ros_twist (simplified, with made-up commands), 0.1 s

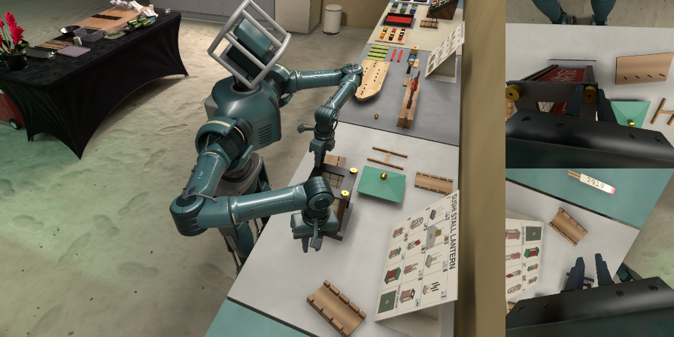R 398 -388 320, -1 1 -100, -86 -51 0, 21. L 302 67 235, -1 1 -100, 22 97 0, 24. Base. Camera 502 -935 1086, -33 67 -66, 91 41 -4

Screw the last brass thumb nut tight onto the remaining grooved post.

right_twist: {linear: {x: 0.000, y: 0.000, z: 0.000}, angular: {x: 0.00, y: 0.00, z: 0.00}}
right_gripper: {position: 0.021}
left_twist: {linear: {x: 0.001, y: 0.002, z: -0.001}, angular: {x: 0.04, y: 0.03, z: -2.17}}
left_gripper: {position: 0.000}
cmd_vel: {linear: {x: 0.000, y: 0.000}, angular: {z: 0.00}}
